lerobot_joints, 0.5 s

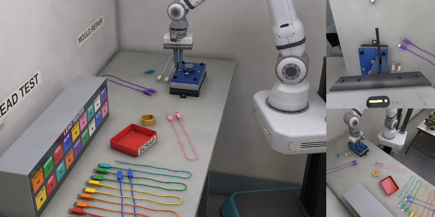R joints 23 13 117 0 51 -100, 458 -172 128, -1 1 -100, 97 -23 -1, 5. Torso joints 427. Camera 700 1520 881, -9 -87 -49, -99 11 -1
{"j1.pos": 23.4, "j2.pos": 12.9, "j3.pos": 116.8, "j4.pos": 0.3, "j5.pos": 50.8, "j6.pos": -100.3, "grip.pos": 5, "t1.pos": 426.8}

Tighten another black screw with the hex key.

{"j1.pos": 21.4, "j2.pos": 14.7, "j3.pos": 116.9, "j4.pos": 0.0, "j5.pos": 48.8, "j6.pos": -113.7, "grip.pos": 0, "t1.pos": 426.8}
